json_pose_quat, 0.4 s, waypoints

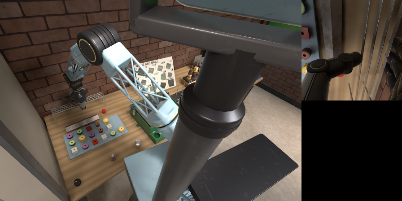R 757 362 125, 13 2 -99, 97 20 13, 50, tips 0 8 163, 30 81 178, 0 80 178, -30 81 178. Base. Camera -126 310 947, 63 -37 -68, -43 -90 9
{"arm": {"position": [0.757, 0.362, 0.125], "rotation": [0.044, 0.632, 0.772, 0.050], "gripper": 0.050, "thumb": [0.000, 0.008, 0.163], "index": [0.030, 0.081, 0.178], "middle": [0.000, 0.080, 0.178], "ring": [-0.030, 0.081, 0.178]}, "base": [0.000, 0.000, 0.000]}

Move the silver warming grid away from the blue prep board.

{"arm": {"position": [0.795, 0.207, 0.132], "gripper": 0.035, "thumb": [0.000, 0.020, 0.154], "index": [0.030, 0.073, 0.180], "middle": [0.000, 0.070, 0.181], "ring": [-0.030, 0.073, 0.180]}}
